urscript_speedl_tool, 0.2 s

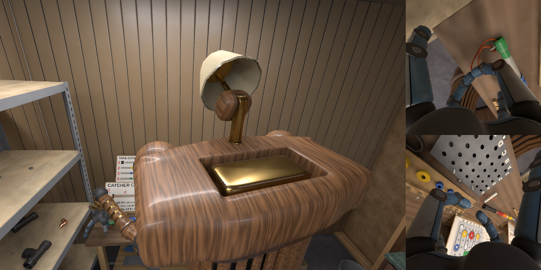R 358 929 1137, -31 95 -5, -94 -31 -15, 24, tips 0 -22 163, 144 0 159, 0 22 163, -146 0 158. L -559 1069 888, 0 100 -1, -40 1 92, 0, tips 0 7 165, 121 0 175, 0 -7 165, -121 0 175. Base. Camera 1127, 2 39 92, 100 -5 0

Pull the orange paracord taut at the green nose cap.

speedl(in_tool([0.000, 0.000, 0.000, 0.00, 0.00, 0.00]), a=5) # right
rq_move(224) # right
set_thumb([0.000, 0.000, 0.000]) # right
set_index([0.000, 0.000, 0.000]) # right
set_middle([0.000, 0.000, 0.000]) # right
set_ring([0.000, 0.000, 0.000]) # right
speedl(in_tool([0.011, -0.020, 0.085, 0.00, 0.00, 0.00]), a=5) # left
rq_move(255) # left
set_thumb([0.000, 0.000, 0.000]) # left
set_index([0.000, 0.000, 0.000]) # left
set_middle([0.000, 0.000, 0.000]) # left
set_ring([0.000, 0.000, 0.000]) # left
set_base([0.000, 0.000, 0.00])
